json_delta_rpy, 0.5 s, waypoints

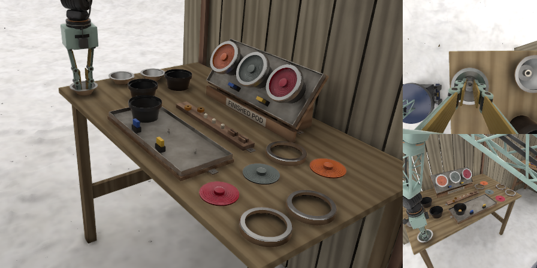R 703 415 30, 0 0 -100, 99 -14 0, 20. Base. Camera 106 -1147 679, 54 70 -46, 81 -59 5

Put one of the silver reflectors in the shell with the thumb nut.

{"arm": {"position": {"x": 0.0, "y": -0.5, "z": 7.0}, "rotation": {"roll": 0.0, "pitch": 0.0, "yaw": 0.5}, "grip": 0.00}, "base": {"forward": -0.1, "left": 0.0, "turn_left": 0.0}}
